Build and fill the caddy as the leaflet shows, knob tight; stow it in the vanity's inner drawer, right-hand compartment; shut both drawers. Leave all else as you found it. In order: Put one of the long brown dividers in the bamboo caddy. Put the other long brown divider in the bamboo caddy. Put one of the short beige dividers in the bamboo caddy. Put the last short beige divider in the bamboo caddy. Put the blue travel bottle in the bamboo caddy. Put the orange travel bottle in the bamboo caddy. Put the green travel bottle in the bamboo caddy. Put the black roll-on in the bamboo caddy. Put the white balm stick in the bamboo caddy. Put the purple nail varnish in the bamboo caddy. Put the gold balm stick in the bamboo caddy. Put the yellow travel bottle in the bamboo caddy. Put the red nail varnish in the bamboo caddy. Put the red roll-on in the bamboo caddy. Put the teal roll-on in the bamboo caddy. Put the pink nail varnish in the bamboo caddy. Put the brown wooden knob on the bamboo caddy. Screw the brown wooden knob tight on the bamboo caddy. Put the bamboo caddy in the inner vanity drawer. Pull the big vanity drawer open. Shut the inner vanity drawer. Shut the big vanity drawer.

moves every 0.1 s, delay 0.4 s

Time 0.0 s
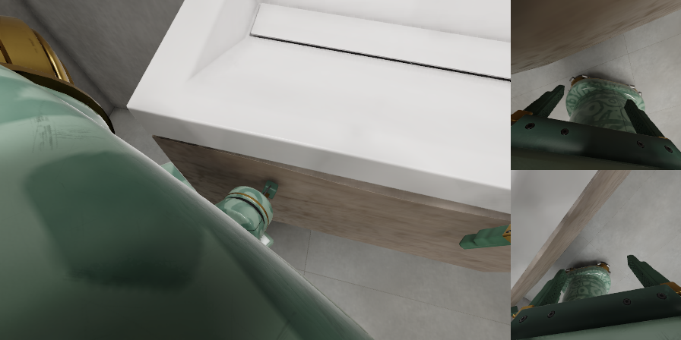C568 R587591248500600499567499426110e612547182 L495644267500600499567500426110e427600248 E548567

hold
E490493
E465474
E431449
E401426
E385414
E387416
E408432
E442458
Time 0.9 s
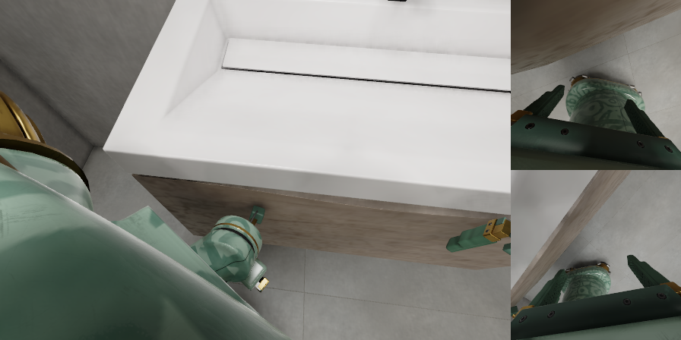C561 R584593261500600499579499439110e620549199 L490646264500600499579500439110e426602233 E538560

hold
hold
hold
hold
hold
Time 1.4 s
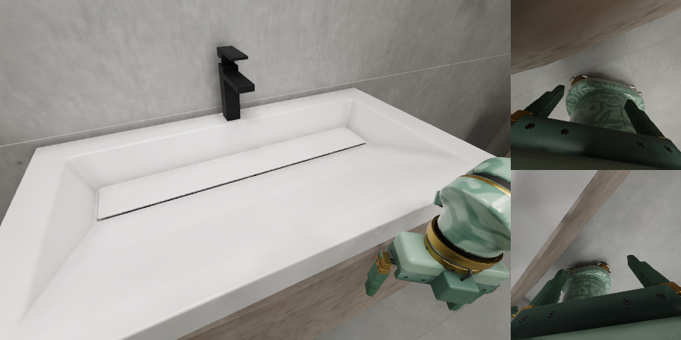C539 R561600292501600499599499484110e622556256 L477653250500600499599500484110e435609192 E509539

hold
B499500501
B493497506
R500499499 B482491516
B470484528
B461479537
L500499499 B455475543
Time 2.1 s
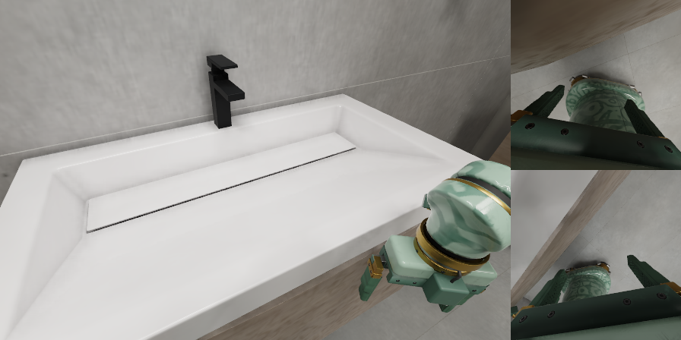C539 R560600293501600499599499486110e621556258 L476653249500600499599500486110e436609191 E508538

B451473547
B451473546
B454476542
B461480535
B472485526
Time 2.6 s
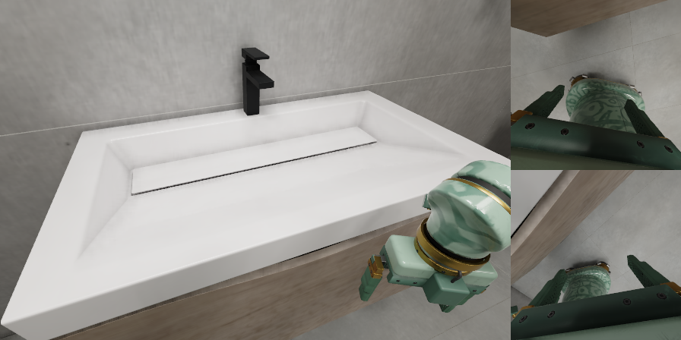C539 R560600293501600499599499486110e622556258 L476653249500600499599500486110e436609194 E508538

B484492515
B495498505
B499500504
B499500507
B497501511
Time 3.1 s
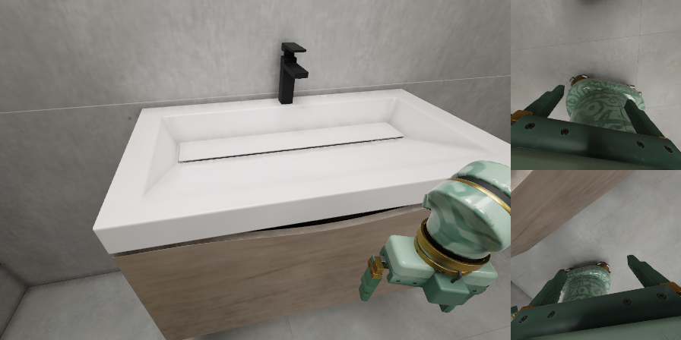C539 R560600294501600500599499486110e621557259 L476653250500600499599500486110e436609192 E508538

B496502515
B496502519
B495501523
B494501527
B493502532
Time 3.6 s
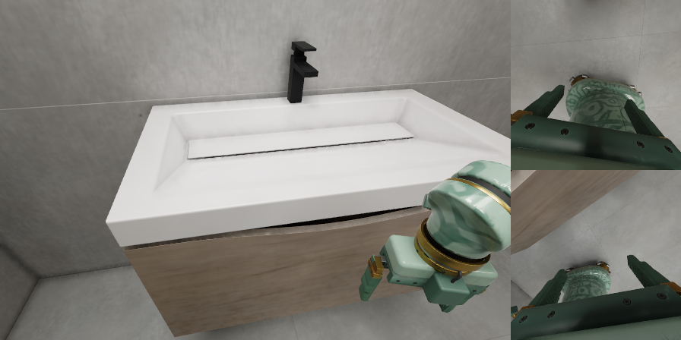C539 R560600294500600499599499486110e622556257 L476653250500600499599500486110e436609191 E508538

B492503535
B491503538
B490503542
B489503546
B488503549
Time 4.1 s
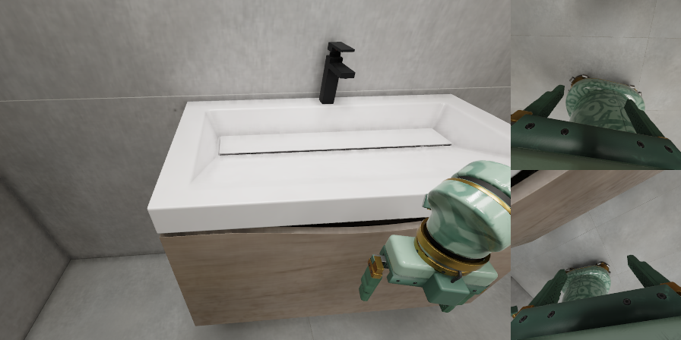C539 R560600293501600499599499486110e622556257 L476653249500600499599500486110e437609192 E508538

B487503552
B487503555
B486504558
B485504561
B484504564
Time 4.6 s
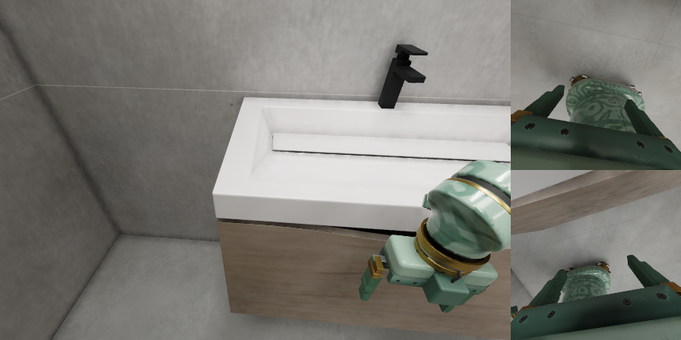C539 R560600293501600499599499486110e623556256 L476653249500600499599500486110e437609192 E508538

B484504567
B484504570
B483504572
B482504574
B481504576
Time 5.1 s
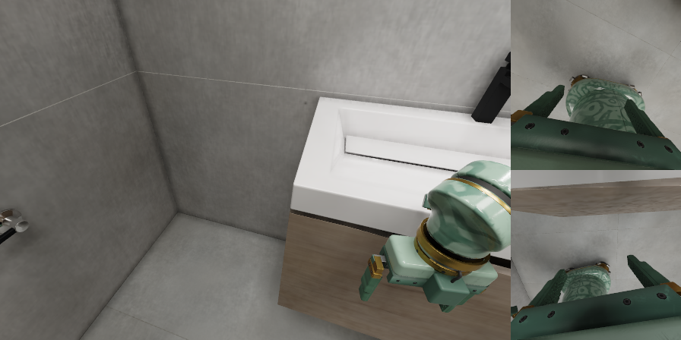C539 R560600294501600499599499486110e623556255 L476653249500600499599500486110e437609193 E508538

B481505578
B481505580
B480504582
B480504583
B480505584
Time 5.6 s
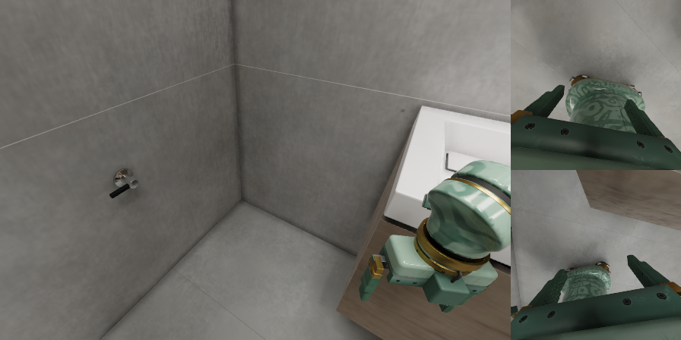C539 R560600293501600499599499486110e624556255 L476653249500600499599500486110e437609193 E508538

B480505585
B479505586
B479505587
B479505588
B479505587
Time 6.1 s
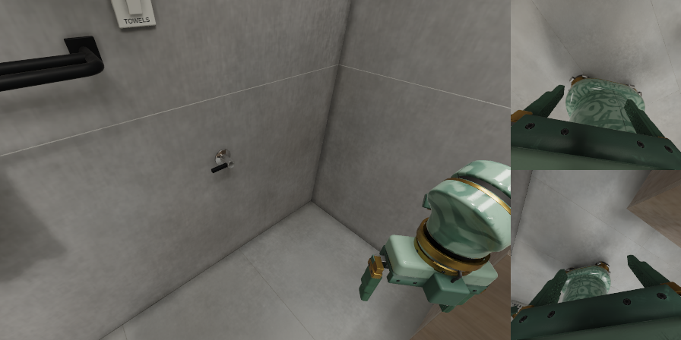C539 R560600293501600499599499486110e624556255 L476653249500600499599500486110e437609193 E508538

B479505588
B479505587
B479504587
B479504587
B479505587
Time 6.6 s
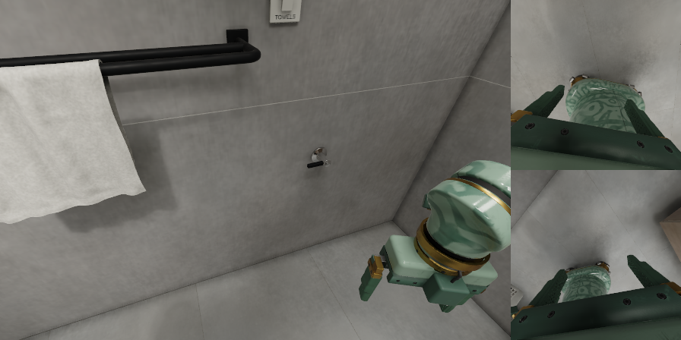C539 R560600293501600499599499486110e624556255 L476653249500600499599500486110e437609193 E508538

B479505585
B479505584
B480505584
B480505583
B480504581
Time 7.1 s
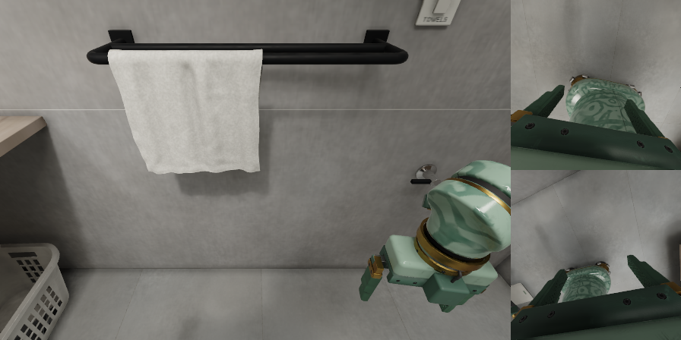C539 R560600293501600499599499486110e624556255 L476653249500600499599500486110e437609193 E508538

B481504579
B482504578
B482505575
B482505574
B483504571
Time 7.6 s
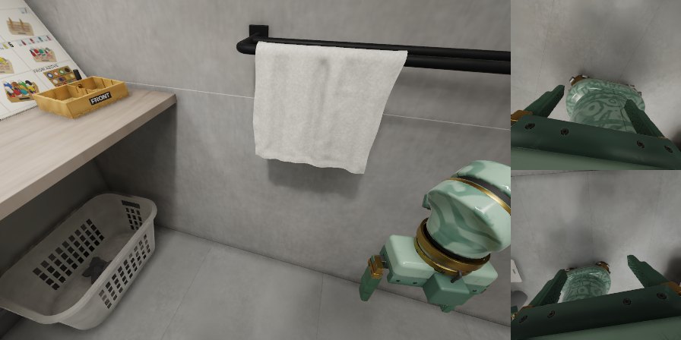C539 R560600294501600499599499486110e624556255 L476653250500600499599500486110e437609193 E508538

R500500500 B484504568
B484504565
B484504564
B486503560
B487503557
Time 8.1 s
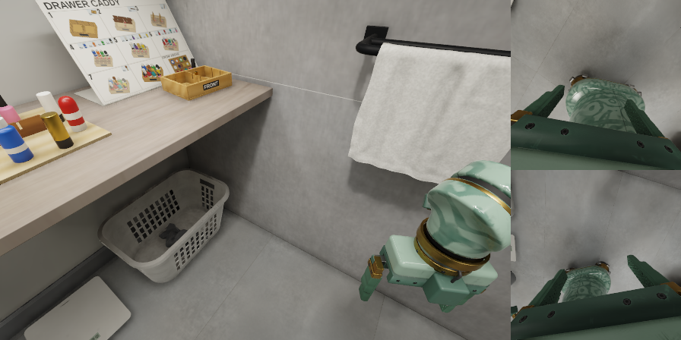C539 R560600294501600499599499486110e623556255 L476653249500600499599500486110e437609193 E508538

B487503555
B487504551
B488503547
B490503544
B491503540
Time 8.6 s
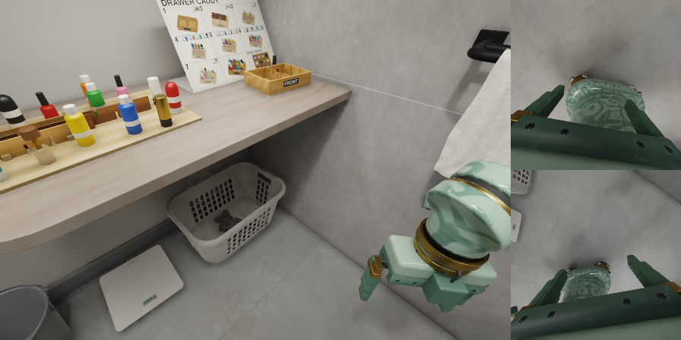C539 R559600294501600499599499486110e623556256 L476653249500600499599500486110e437609192 E508538

B491502537
B492502534
B493502529
B494502525
B495502522
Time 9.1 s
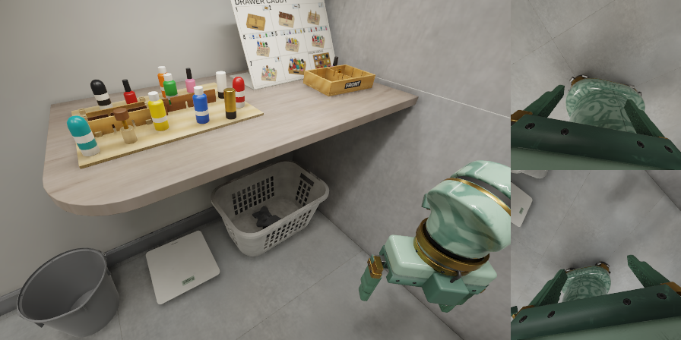C539 R560600294501600499599499486110e622556256 L476653249500600499599500486110e437609192 E508538

B496501518
B497501513
B497501509
B498500506
hold
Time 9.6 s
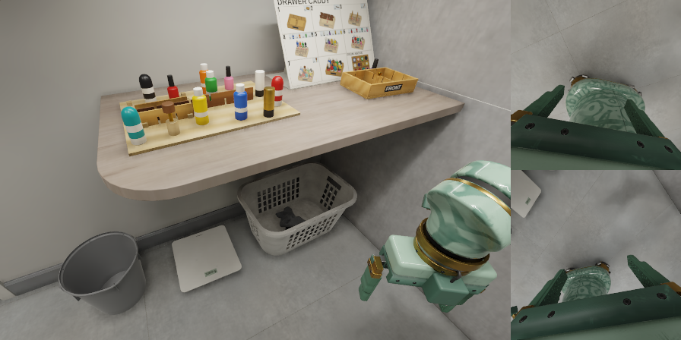C539 R560600294501600499599499486110e622556257 L476653250500600499599500486110e437609191 E508538

hold
hold
hold
R500499500 L500499500
R500494499e501488499 L500495500e501496500
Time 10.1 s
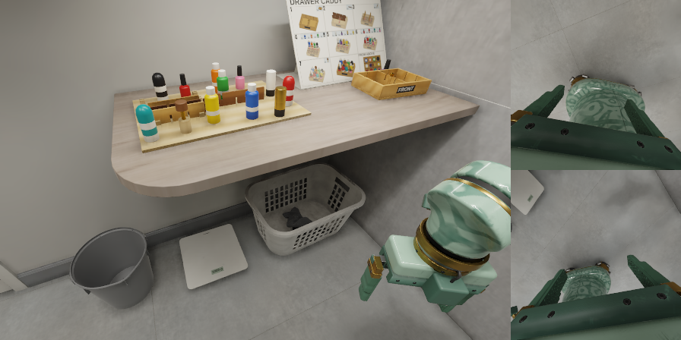C539 R560600294501600499599499486110e621556258 L476653249500600499599500486110e436609191 E508538

R500487499e501475497 L500488500501500500500e501491499
R499480499501500500500e500467495 L500482500e502486498
R499476499e499465494 L500477500e506483497
R500472499e498463494 L500473500e510481495
R500475499e497467494 L500475499e508481496
R500477500e497470494 L500478500e506482497
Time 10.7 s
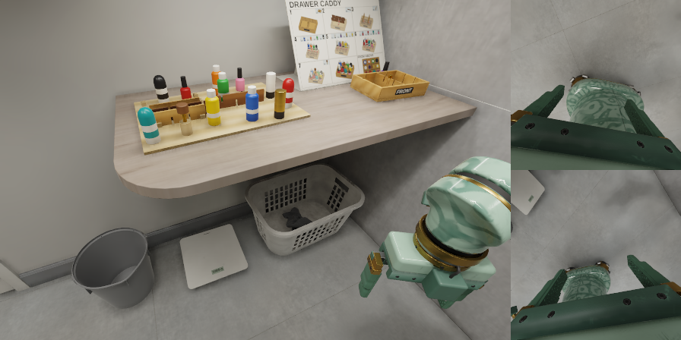C539 R560600295501600500599499486110e621554259 L477653252500600500599500486110e437611192 E508538

R500478500e497471494 L500479500e505482497
R500478500e497472494 L500479500e503482498
R500479499e497473494 L500479499e500483500
R499480499e497474494 L500479500e499483501
R500480500e496473495 L500479500e501482500
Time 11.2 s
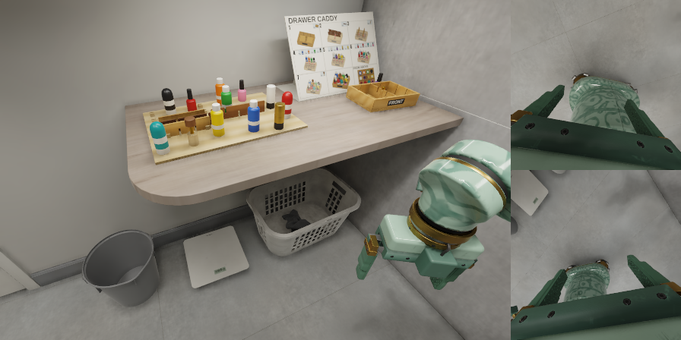C539 R561599302501600500599499486110e621548263 L478652259500600500599500486110e442613197 E508538

R500479500e496473495 L499479499e500482500
R500479500e496473495 L500479499e499483501
R499481500e496474495 L500480500e500482501
R500483500e496474495 L500482499e499481500
R500487500e496476496 L500486499e496482501
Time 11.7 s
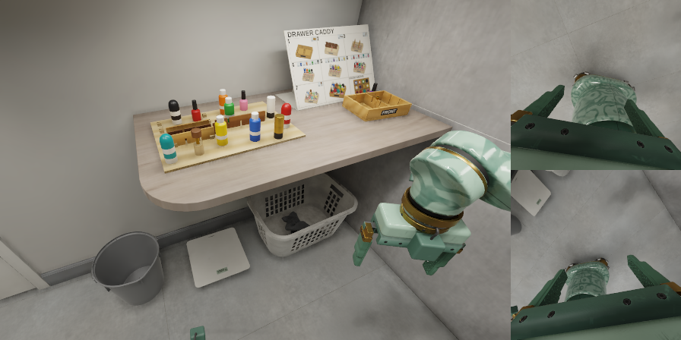C539 R562599309501600500599499486110e620545267 L479653265500600500599500486110e444615204 E508538

R500492500e497483498 L499492499499500500500e497489501
R500498500499500500500e498493500
hold
hold
hold
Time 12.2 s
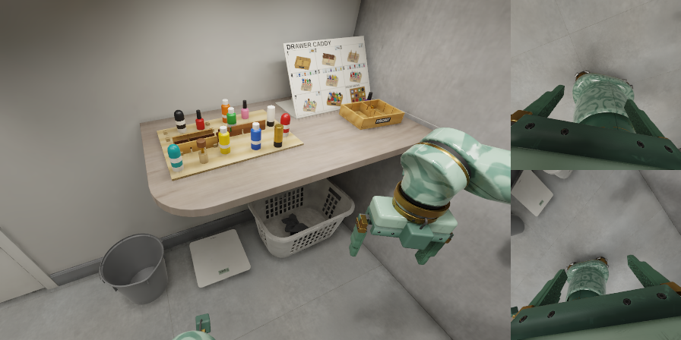C539 R562602315501600500599499486110e618542270 L479655271500600500599500486110e444617210 E508538

hold
L501499501
L502498502501501499500
L504497505502502499500
L507494510503503498500e497504510
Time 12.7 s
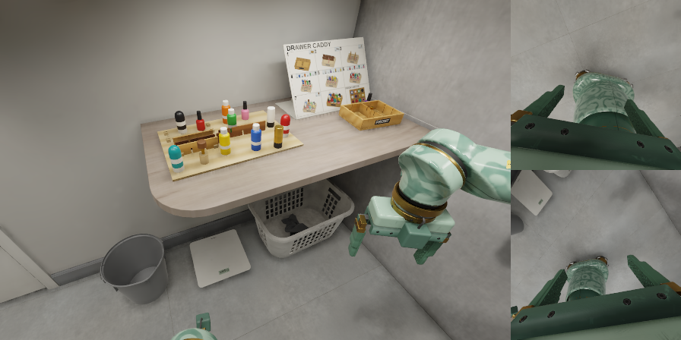C539 R562603315501600499599499486110e618541270 L479656271500600499599500486110e443617210 E508538

L510491514504504497500e495505516
L513489518506506496500e493505520
L516486520507508495500e491505524
L518484521508510495500e490505530
L519481523508511495500e488505535
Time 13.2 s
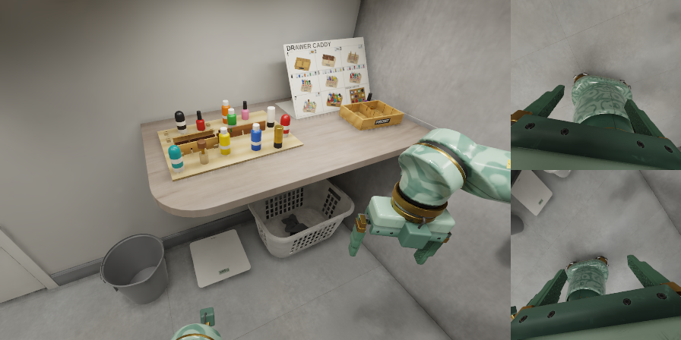C539 R562603315501600499599499486110e618541270 L481654274502600502598498483110e443617213 E508538

L519479524508512494500e487503539
L519477523509513495500e486500543
L518476521509515496500e484496547
L515476520509516497500e483492550
L512477519508516499500e482488552
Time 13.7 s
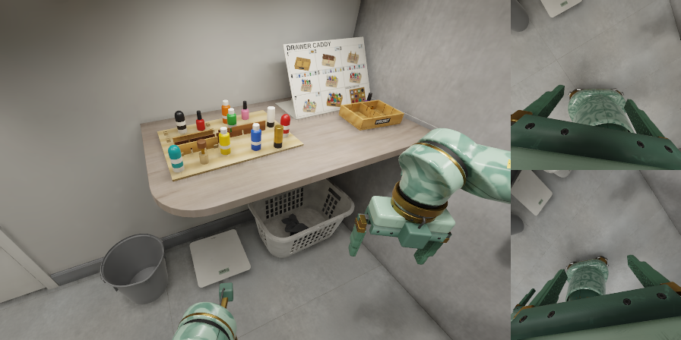C539 R562603315501600499599499486110e618541270 L491645286512598515594493465110e438620227 E508538

L508478517508516501500e481483554
L504479516507516503500e479476555
L498481515506515504500e479471553
L491482515505514506500e477464552
L484483515504512509500e476459549
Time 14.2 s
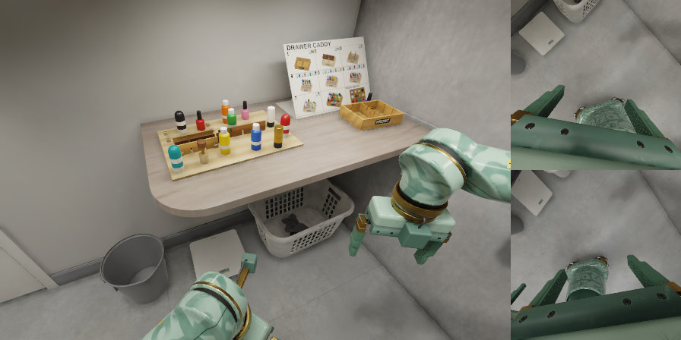C539 R562602315501600499599499486110e618541270 L499633297522594526579498439110e430617253 E508538

L477483516503509511500e476453544
L470483517502507512500e475449538
L465483518501504512500e474445533
L460482518500501512500e474443526
L455478518499498513500e473441519
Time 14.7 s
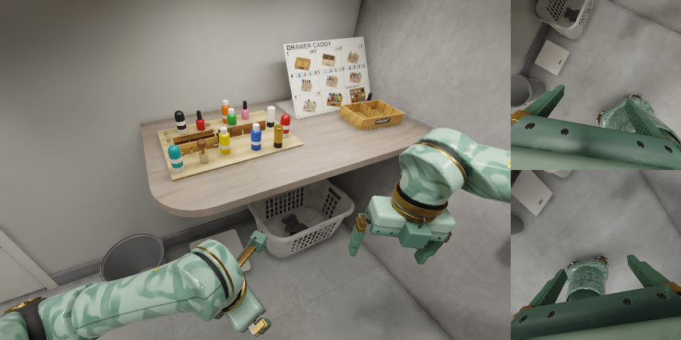C539 R562602315501600499599499486110e618541270 L494623306518594530561514422110e419600281 E508538

L453476515498495512500e474442511
L453474512498492510500e474444503
L452472509497490509500e474446496
L453471505497488507500e474449490
L456472500497486505500e476455486
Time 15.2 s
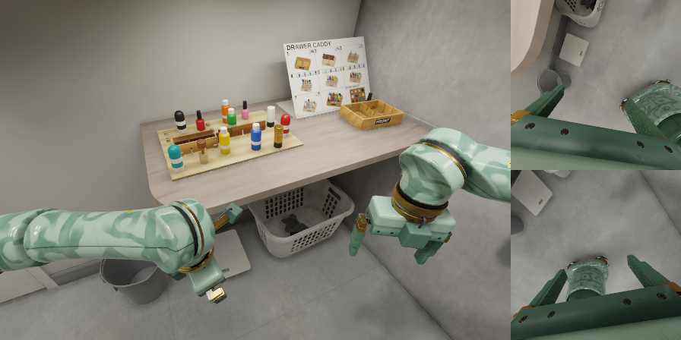C539 R562602315501600499599499486110e618541270 L473613315497595531554527420110e404571297 E508538

L460472496496485503500e478460482
L464473493495485501500e480465479
L468475490496485499500e480470476
L474478488496486497500e481475475
L479479487496486496500e483480476
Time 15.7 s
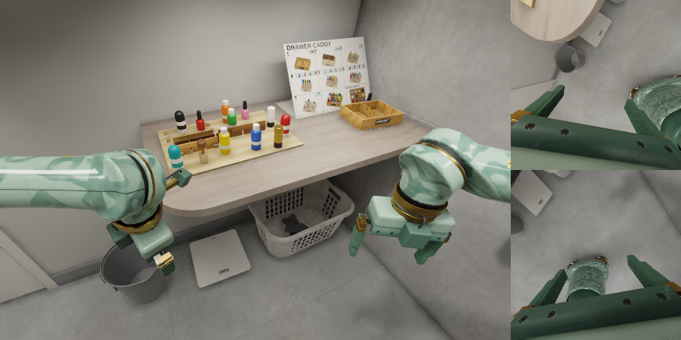C539 R562602315501600499599499486110e618541270 L449598318480595524566531432110e390543294 E508538

Re500498500 L483481486496487495500e485486476
L487484486496488494500e486490477
L491486487496490493500e488494479
L494487488497491493500e490496481
L496489488497492493500e492497483
